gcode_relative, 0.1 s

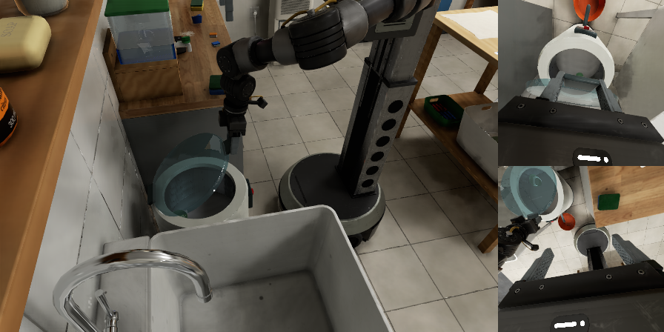R 525 52 663, 0 0 -100, 0 -100 0, 110. L 561 290 351, 12 0 -99, 0 100 0, 60. Camera 665 1073 1050, -14 -69 -71, -98 20 -1

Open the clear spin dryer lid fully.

T1 G91 G1 X0.0 Y0.1 Z0.0
T2 G91 G1 X17.9 Y0.1 Z20.1 A0.1 B-2.2 C0.1 S55.9
